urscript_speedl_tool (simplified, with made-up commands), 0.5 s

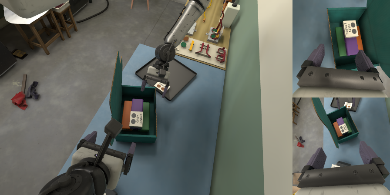R -55 406 104, 19 70 69, 96 0 -27, 94. L 78 579 393, -22 71 -67, -95 0 31, 87. Base. Camera 723, 7 85 53, 100 -8 0

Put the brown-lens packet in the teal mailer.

right: speedl(in_tool([0.000, 0.000, 0.000, 0.00, 0.00, 0.00]), a=5)
right: rq_move(0)
left: speedl(in_tool([-0.202, -0.042, -0.077, -0.37, 0.01, 0.38]), a=5)
left: rq_move(20)
set_base([0.000, 0.000, 0.000])
